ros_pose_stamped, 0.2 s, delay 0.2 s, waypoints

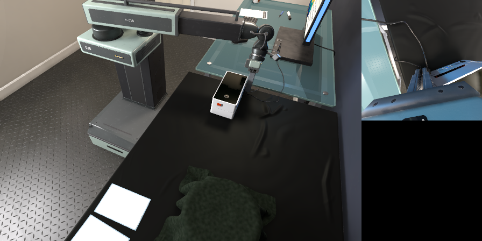R 8 769 25, 33 2 -94, 94 0 33, 9. Camera 870 798 689, -60 -27 -75, -42 91 1
pose: {position: {x: 0.0075, y: 0.7690, z: 0.0246}, orientation: {x: 0.695, y: 0.699, z: 0.128, w: 0.111}}
gripper: {position: 0.0091}

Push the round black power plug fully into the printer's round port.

pose: {position: {x: 0.0077, y: 0.7699, z: 0.0245}, orientation: {x: 0.693, y: 0.700, z: 0.130, w: 0.111}}
gripper: {position: 0.0000}
